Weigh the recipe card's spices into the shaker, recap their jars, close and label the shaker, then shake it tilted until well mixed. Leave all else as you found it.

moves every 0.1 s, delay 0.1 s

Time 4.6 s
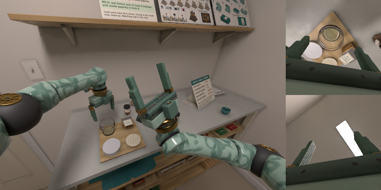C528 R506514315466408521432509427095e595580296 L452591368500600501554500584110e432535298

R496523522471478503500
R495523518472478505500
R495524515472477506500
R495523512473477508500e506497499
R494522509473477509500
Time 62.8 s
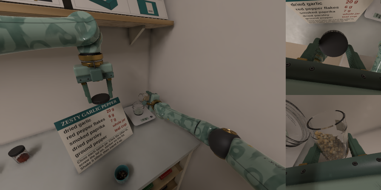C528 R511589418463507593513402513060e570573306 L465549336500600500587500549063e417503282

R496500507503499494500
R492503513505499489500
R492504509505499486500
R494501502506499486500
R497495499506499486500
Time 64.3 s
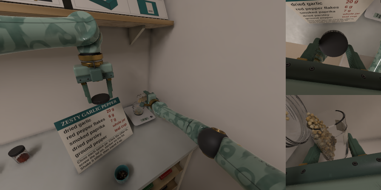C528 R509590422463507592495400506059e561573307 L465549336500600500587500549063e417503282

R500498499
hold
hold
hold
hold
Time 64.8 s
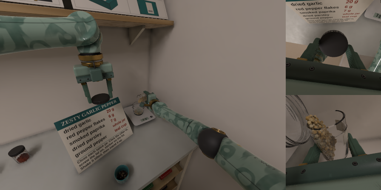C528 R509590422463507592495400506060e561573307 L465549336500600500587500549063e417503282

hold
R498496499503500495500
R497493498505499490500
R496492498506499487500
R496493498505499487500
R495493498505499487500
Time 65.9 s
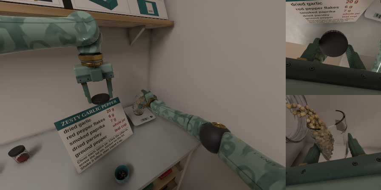C528 R507587421463507593475403497059e562569308 L465549336500600500587500549063e417503282

R504504500496501509500
hold
hold
hold
hold
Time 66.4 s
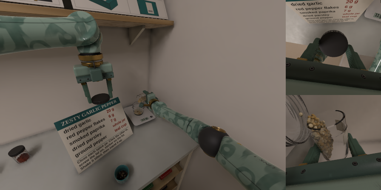C528 R508589421463507593488401503059e561571307 L465549336500600500587500549063e417503282

hold
hold
hold
hold
R498495498503499494500
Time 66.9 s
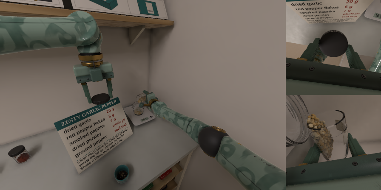C528 R508589421463507593488401503060e561571307 L465549336500600500587500549063e417503282

R495492498506498487500
R494491498507499484500
R494493497506499486500
R499497499501500496500
R504502500497501508500e500501500
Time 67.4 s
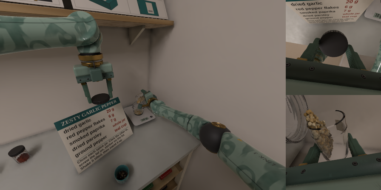C528 R506586421463507593468406494059e562567309 L465549336500600500587500549063e417503282

R506505501494501515500
R505506501494501515500
R503504500496501509500
hold
hold
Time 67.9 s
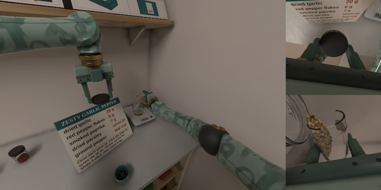C528 R508589421463507593486401502059e562570308 L465549336500600500587500549063e417503282

hold
hold
hold
hold
hold
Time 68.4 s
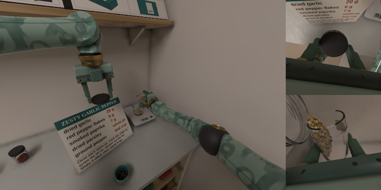C528 R508589421463507593487401502060e562570308 L465549336500600500587500549063e417503282

hold
R498496499503499495500
R496493498505499489500
R495492497506499486500
R496493498505499488500
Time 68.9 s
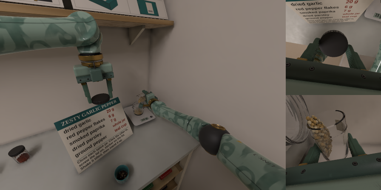C528 R507588421463507593479402499060e562569308 L465549336500600500587500549063e417503282

R499498499501499498500
R503502500496500509500
R506506501494501515500
R506505501494502514500
R503504500496501509500
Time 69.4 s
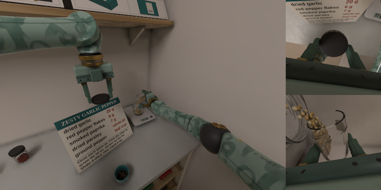C528 R507588421462507592481402499059e562569308 L465549336500600500587500549063e417503282

hold
hold
hold
hold
hold
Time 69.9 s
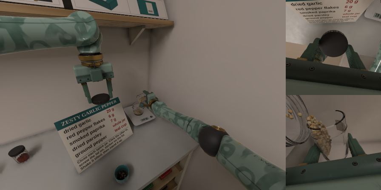C528 R508589421462507592489401503059e561571307 L465549336500600500587500549063e417503282

hold
hold
hold
hold
R499497499502500496500
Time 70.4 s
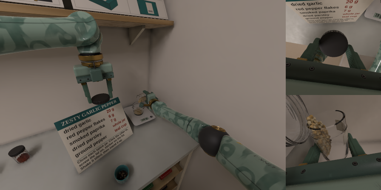C528 R508589421462507592489401503060e561571307 L465549336500600500587500549063e417503282

R497494498504500491500
R496493498505499488500
R496494498504499490500
R500499499500500499500
R503503500496501509500
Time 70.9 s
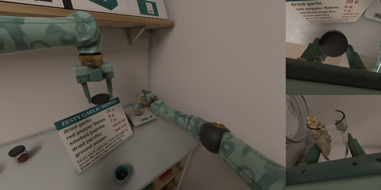C528 R507587421463507593474403497060e562568308 L465549336500600500587500549063e417503282

R505506500494501515500
R505506500495501515500
R503503500497501509500
hold
hold
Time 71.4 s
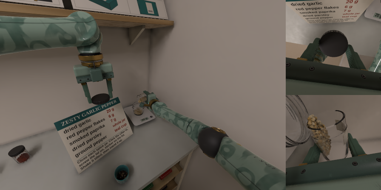C528 R509590421463507593494400505059e561572307 L465549336500600500587500549063e417503282

hold
hold
hold
hold
R498495499503499494500
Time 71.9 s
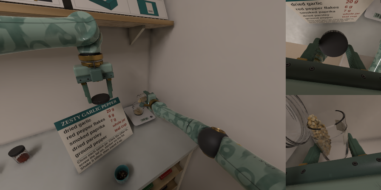C528 R509590422463507593494400505060e561572307 L465549336500600500587500549063e417503282

R496492498506498487500
R495491498507499484500
R496492498506499486500
R499497499501500497500
R503503500496501509500
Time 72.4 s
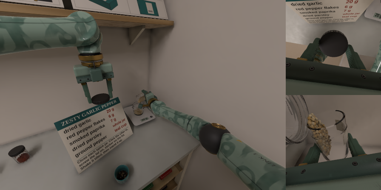C528 R507587421463507593473404496059e562568308 L465549336500600500587500549063e417503282

R505507500494501515500
R506506500494501514500
R503503500496501509500
hold
hold
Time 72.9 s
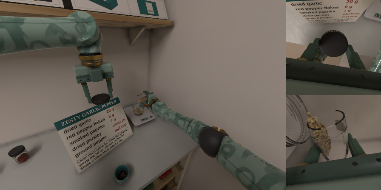C528 R509590422463507593493400505059e561572307 L465549336500600500587500549063e417503282

hold
hold
hold
hold
hold
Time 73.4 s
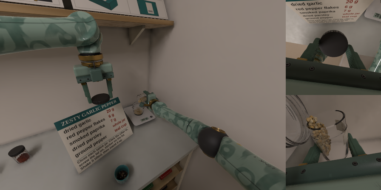C528 R509590422463507593493400505060e561572307 L465549336500600500587500549063e417503282

R502498499499500504500
R503497500496500509500
R503495500494501514500
R503493499494502517500
R503493497494502517500
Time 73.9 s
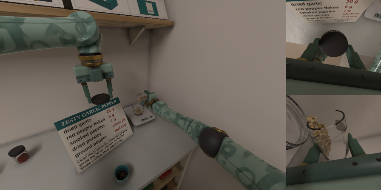C528 R509588422463507592509401511059e562572307 L465549336500600500587500549063e417503282

R502492495494501517500
R498491490494501517500
R496493486494501517500
R493495481494501518500
R491496477494501518500e517508495
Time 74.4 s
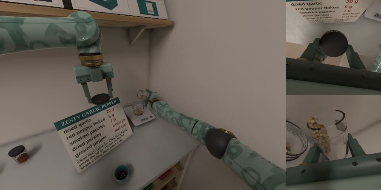C528 R509586417463506593539411522059e570574306 L465549336500600500587500549063e417503282

R489498474494501518500
R487498471494501518500
R486499468494501518500
R484499466494501517500
R482499464494501518500
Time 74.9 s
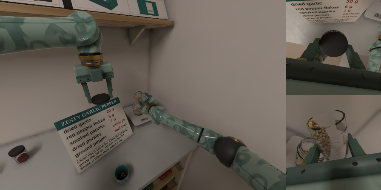C528 R502586402463505593566432530059e576582301 L465549336500600500587500549063e417503282

R480498462495501518500
R479497460495500518500
R478496458495500518500e494520487
R476497456494501518500
R475498455494501517500
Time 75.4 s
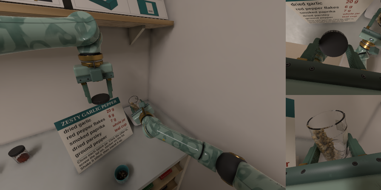C528 R492585382462502593584460535059e574593294 L465549336500600500587500549063e417503282

R474498454492501516500
R475499456490501514500 L501501500
R477500460487502511500 L507507504
R480500464484502508500 L514514510
R483499470484502505500e480501499 L521521515
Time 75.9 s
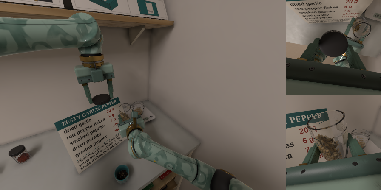C528 R480586361463509592592487538059e566601288 L466550337500600500587500549063e418503283

R486499475487501504500e483499501 L525526518
R492499485493501502500 L523528516
L519527513
L511522507
L504516502
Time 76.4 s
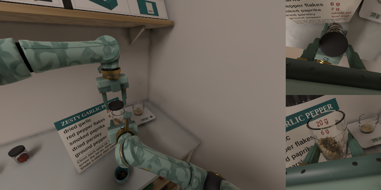C528 R474586351464524590593500537059e559601287 L477563345500600499587500549063e429512291

L501508499
L500502499
hold
hold
hold
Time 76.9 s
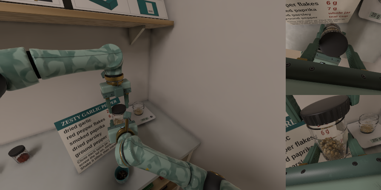C528 R474586351464523590593500537059e559601287 L478568345500600500587500549063e429514292

hold
hold
L499503498
L497506498
L497508498
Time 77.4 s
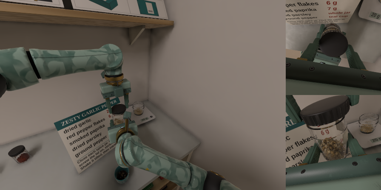C528 R474586351464523590593500537060e559601287 L478569345500600500587500549063e428514292

L499507499500502501500
R500499499 L500505499500511501500
L500501499500523501500
L501500499500538499500
L500500499500548499500
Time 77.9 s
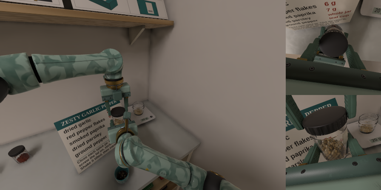C528 R474586351464524590593499537059e559601287 L477571345499600500596501527063e427518293

L501500500500553499500
L501500500499554499500
R499499499500499500500 L501501499499555499500
L501501499499555499500
L501501499499554500500
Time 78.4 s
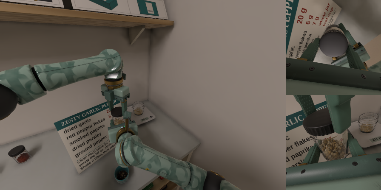C528 R474586351464524590593500537059e559601287 L477571345499600500582501443063e425525295

L502501499499554500500
L502501498499555500500
L502501498499555500500
L502501498499554500500
L502501498499555500500e505521503
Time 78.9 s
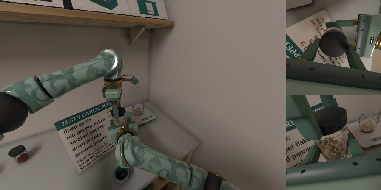C528 R474586350464523590593501537059e560602287 L477571345500600500487500401063e426536297

L502502498499555500500
L501502498499555501500e504512501
L501501498500555501500e501503500
R500498501 L501501497500554501500e500500500
L501502497499555501500e501501500
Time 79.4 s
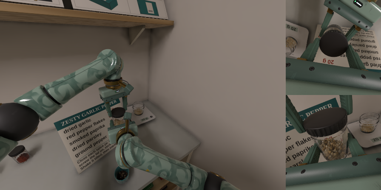C528 R474586350463523590593501538059e560602287 L477571345501600501415501448063e427541297

L501502498499555501500e501501500
L501502498500554501500e500499500
L500501498500553501500e500501500
L500501498500547501500e500501500
L500502498500538502500e500499500
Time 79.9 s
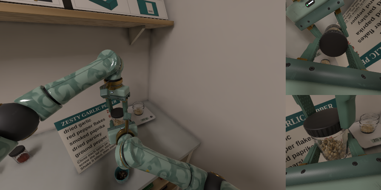C528 R474586350463522590593500538059e560602287 L478572345501600500409501542063e427541298

L500501498500530502500e499497499
L499501498500525501500
L499502498500522501500
L499502499500520501500e500503500
R500499500500500500500 L500499500500499500500e500500500
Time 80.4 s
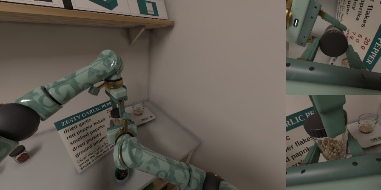C528 R474586350466523591594499535059e558602287 L478572345501600500442501581063e428541298

R500499499 L500498499
hold
hold
hold
R501499500500503500536
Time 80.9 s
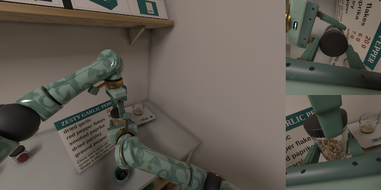C528 R474586350463523590593500538059e559602287 L478572345501600500443501582063e428541298

hold
hold
hold
R500500499
R504497488
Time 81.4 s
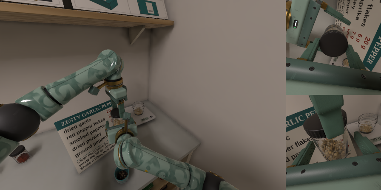C528 R474586350466523591594500535095e558602287 L478572345501600500441501581063e428541298

R510493474
R514490465 L500488499500499500500
R514490464e508506492 L500475499500498500500
R510493475e505503496 L501466499500497500500
R505497488 L501465499501496500500e505466497
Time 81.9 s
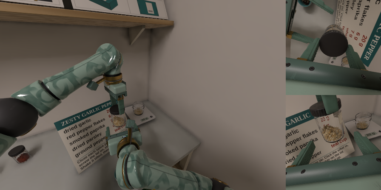C528 R479583336465523591593500536095e561605283 L478565345502600499439501579063e428538298

R501499498 L500475500501496500500e502474496
L499488500
L500497499
hold
hold
B499502499
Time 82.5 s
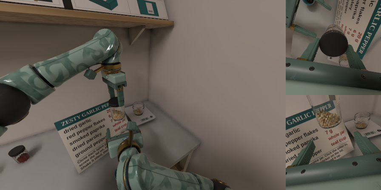C528 R480582335466523591594500535095e562605283 L478557345501600500436501577063e429528296

B496507498
B493514496
B490522495
R499499498 B487528493
B484533491
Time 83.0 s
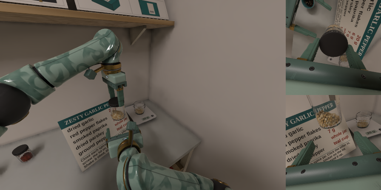C528 R480582335466523591594500535095e560605282 L478557345501600500436501577063e428528295

B481538490
B480542489
B479545488
B477548488
B476549488
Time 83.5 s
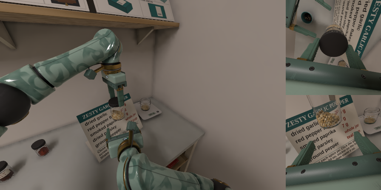C528 R480582335466523591594500535095e560605281 L478557345501600500436501577063e427528295

B477549487
B478547487
B479545488
B480542490
B482537491
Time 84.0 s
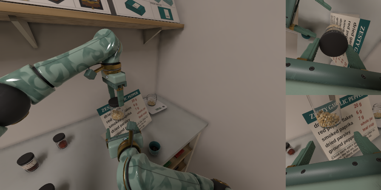C528 R480582335466523591594500535095e562605283 L478557345501600500436501577063e429528296

B484531492
B488525493
B491520495
B494513497
B497506499
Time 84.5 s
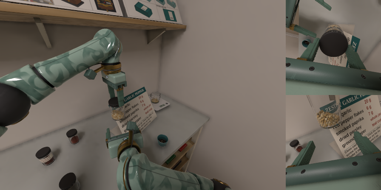C528 R480582335466523591594500535095e562605283 L478557345501600500436501577063e429528296

hold
hold
hold
hold
hold
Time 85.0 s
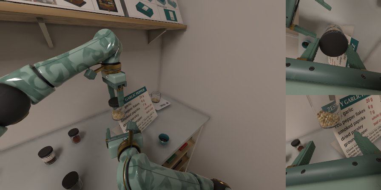C528 R480582335466523591594500535095e562605283 L478557345501600500436501577063e429528296

hold
hold
hold
L490502496500496500500
L479505493500491500500
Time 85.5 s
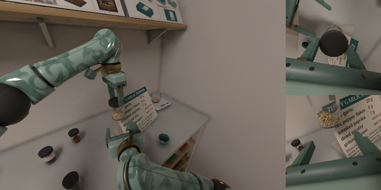C528 R480582335466523591594500535095e562605283 L476558345501600500434501575063e427528296

L471507493499486500500
L469507495499483500500
L469507496500481500500
L469508496500481500500
L468508495500481500500
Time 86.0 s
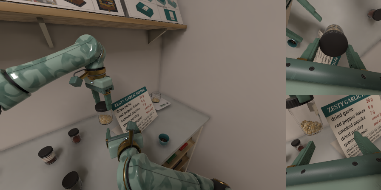C528 R480582335466523591594500535095e562605283 L461562343502600500414501552063e412530292

L469508495499481501500
L469508496499481501500
L469508496500481500500
L469508496500481500500
L469508495500481500500
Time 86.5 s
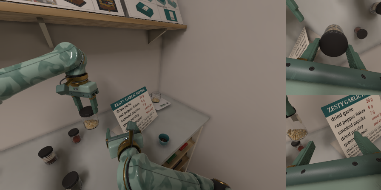C528 R480582335466523591594500535095e562605283 L444567341501600500402501519063e400531285

L469508496500481501500
L468508496500481501500
L469508496500482500500
L469508495500481500500
L469508495500481501500
